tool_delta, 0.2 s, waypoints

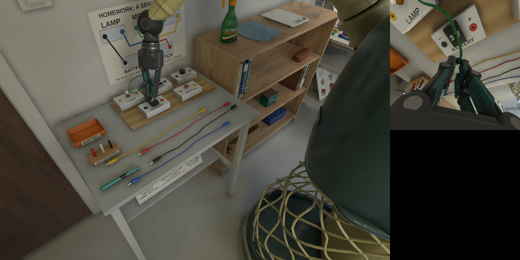R -164 517 717, -6 94 -33, 99 1 -15, 11. Base. Camera 647, 0 72 70, 100 0 0

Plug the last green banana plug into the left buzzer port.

R534508473501527507489 B500500500
